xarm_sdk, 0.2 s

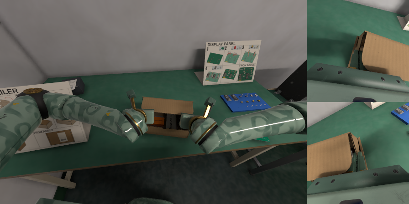R 465 -121 945, 77 -2 -64, -6 -100 -4, 2. L 469 90 948, 77 2 -64, 5 -100 3, 2. Base. Camera 155 9 1350, 68 7 -73, 11 -99 0
right.set_servo_cartesian([464.8, -121.2, 945.3, -176.0, -50.0, -6.4])
right.set_gripper_position(16)
left.set_servo_cartesian([469.5, 89.9, 947.9, 177.0, -49.9, 5.3])
left.set_gripper_position(16)
base.move(0.0, 0.0, 0.0)

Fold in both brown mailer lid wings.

right.set_servo_cartesian([457.6, -121.1, 934.1, -175.2, -54.5, -6.5])
right.set_gripper_position(27)
left.set_servo_cartesian([463.2, 90.3, 937.6, 176.3, -54.9, 5.3])
left.set_gripper_position(26)
base.move(-0.1, 0.1, 0.0)
